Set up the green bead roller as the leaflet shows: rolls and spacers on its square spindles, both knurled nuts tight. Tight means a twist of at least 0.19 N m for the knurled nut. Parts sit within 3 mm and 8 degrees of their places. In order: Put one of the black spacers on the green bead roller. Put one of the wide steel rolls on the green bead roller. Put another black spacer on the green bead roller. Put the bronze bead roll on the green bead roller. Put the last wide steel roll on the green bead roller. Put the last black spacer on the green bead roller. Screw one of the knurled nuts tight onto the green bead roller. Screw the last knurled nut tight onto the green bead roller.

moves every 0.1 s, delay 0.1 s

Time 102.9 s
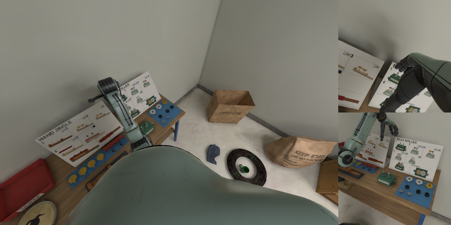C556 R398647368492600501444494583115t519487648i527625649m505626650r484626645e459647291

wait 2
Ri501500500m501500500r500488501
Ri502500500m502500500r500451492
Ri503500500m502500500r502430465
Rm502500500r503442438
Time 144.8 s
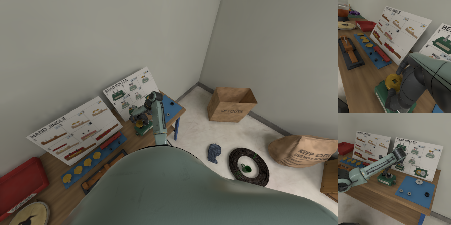C556 R439689348495593464402502519030t522522632i522589631m508554576r486552568e485656285

R500514499501500500500
R500512500
R500509500
hold
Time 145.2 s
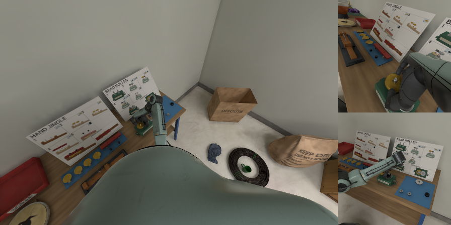C556 R439695348495593464402502519030t521522632i522589631m508554576r486552568e485657284

hold
Rt501512496i502489497
R500499500t500504499i500496499
R500497501t500500501i500500501
R500495502t500499502i500501502
R501494502t499499502i499501503
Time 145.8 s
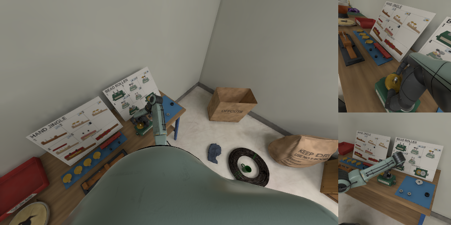C556 R439695348495593464402502519031t522522632i522590631m508554576r486552568e485657284

R501493502t499499503i499502503
R500485502t498495507i498504507m500499505r500498505
R500476501t497496507i498506508m500500507r500499506
R500468500m500500507r500499506
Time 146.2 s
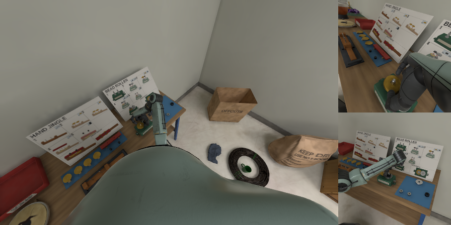C556 R439691349495593464402502520034t520519636i521593637m508553578r487551569e485656285

R500467499i500502503m500500507r500499506
R500479500m500499506r500498505
R500493500t501498500r500498504
Rm500500502
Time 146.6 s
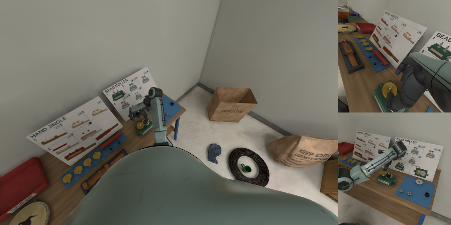C556 R439679349495594465402502520039t518517641i520597643m508553587r487549577e485655288

hold
Rr500500501
Rt501497502i501504502m500500505
Rt504488506i503513506m499502524
Rt500481507i507521507m498526549
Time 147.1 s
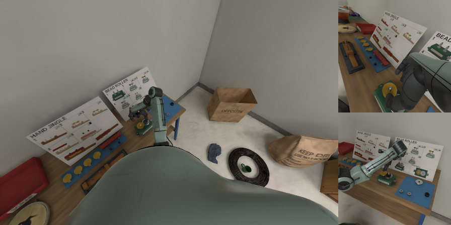C556 R439679349495593464402502519044t520513643i520600645m508552593r487548580e485654288

Rt497479504i506521503m500564551
Rt498485501i507510501m501561532
Rt501492499i505505499m502536509
Rt501497499m501519500
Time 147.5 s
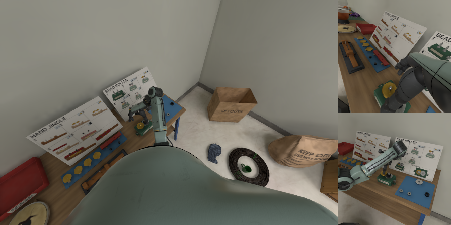C556 R439679349495593464402502519110t519488648i529623650m507613650r487548580e485654288

hold
hold
R507499515502507498500t500506501i500498501m500497500
R514499531504515497500t500510501i500495501m500492500
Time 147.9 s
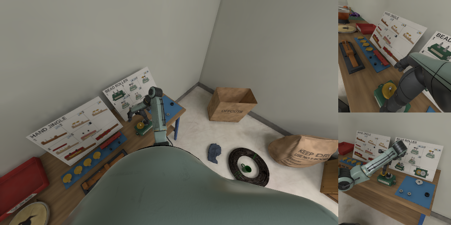C556 R439679350495593465402502521115t520487647i531626649m508626650r487548580e485654288

R519500540505517496500t500512501i500492501m500490500
R521501543505517496500t500511500i500491500m500490500
R521499545506517496500t500510500i500490500m500490500
R521500544506517495500t500510500i500490500m500489500
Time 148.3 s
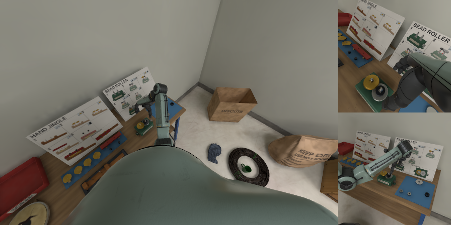C556 R447679368492596473411505545092t520502649i531614650m508613650r487548580e487652293

R521500545506517495500i500490500m500489500
R521500545506517496500t500506500i500490500m500495500
R521501545506517496500i500497500m500495500
R521503544506517495500i500497500
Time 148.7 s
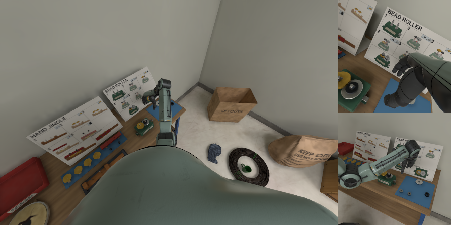C556 R456679388492598482426507566071t520511649i531602650m508602650r487548580e489648299

R520508543506517495500t500505500m500496500r500500499
R519514542507518495500t499500500i500500499m500499500r500501500
R517524537507518496500t500502500i500500499m500499500r500501500
R513532530506517496500t500498500i500499500m500501500r500500501
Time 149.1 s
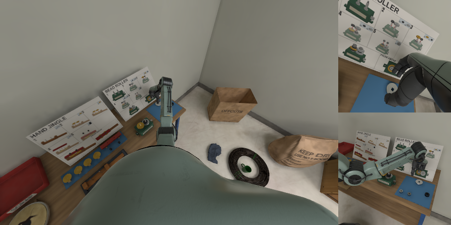C556 R465684407495599491446505584066t519514649i531601650m508599650r487549580e490643305

R508536519506517495500t500499500r500499500
R504533509507516495500
R501521502505510497500
hold
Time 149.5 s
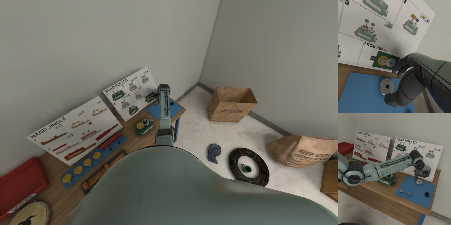C556 R469698414499600498467502594067t519513649i530599650m508599650r487548580e489645303

hold
hold
R500512500
R500522500
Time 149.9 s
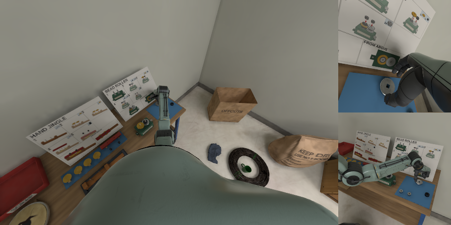C556 R468699415500600500468500595067t519513649i530599650m508599650r487548580e488646302

R500523500
R500517500
R500509500
R500504499
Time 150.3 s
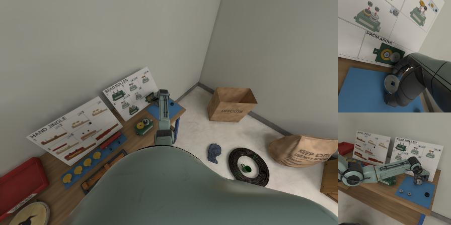C556 R468707415500600500468500595066t519513649i530599650m508598649r487548580e488646302

hold
hold
Rt500504500i500497500m500497500
Rt500505500i500495500m500496500
Ri500495500
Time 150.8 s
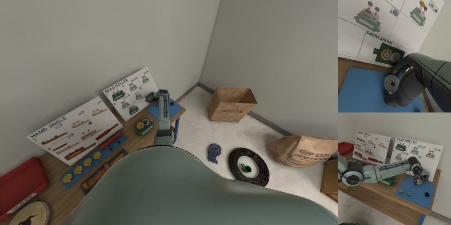C556 R468707415500600500468500595065t519513649i530598650m508598649r487548580e488646302

Rt500505500i500495500m500496500
Rt500505500i500499500m500496500
Rm500496500
Rt500505500m500496501
Rt500505500m500496501
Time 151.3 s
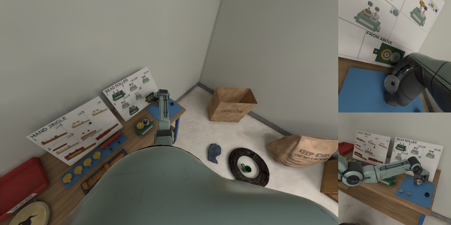C556 R468707415500600500468500595059t519515649i531595650m508592649r487548580e488646303

Rt500505500m500495500
Rt501500500m500495500
Rt500501500m500499500
Rt501509499i500496499m500497499r500501499
Rt501517498i500492499m500494498r500500496
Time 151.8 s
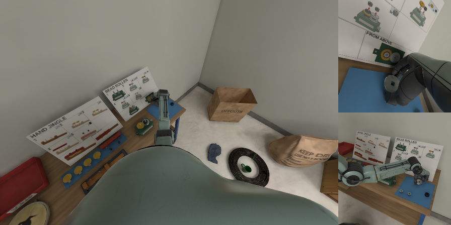C556 R468707415500600500468500595056t519517649i531594650m508590650r487548580e488646302

Rt501521497i499491499m500491498
Rr500500496
Rt501520497i499492499m500489497r500500497
Rr500500497
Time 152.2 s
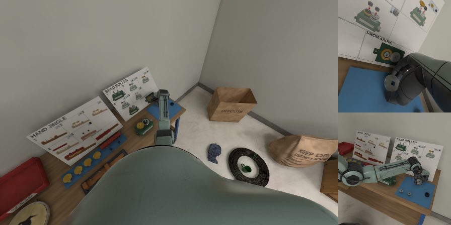C556 R468707415500600500468500595051t519520648i530590649m508590650r487548575e488646303

Rr500501497
hold
R500499498m500489498r500501497
R500491498
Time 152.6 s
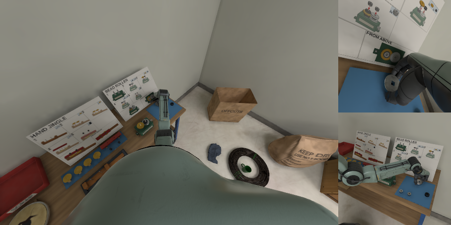C556 R468707415500600499468500595051t520520649i530590649m508589649r487549571e488646303

R498478494500499500500r500501497
R495465488501496500500
R491463477500494500500
R487469467500493500500r500501499
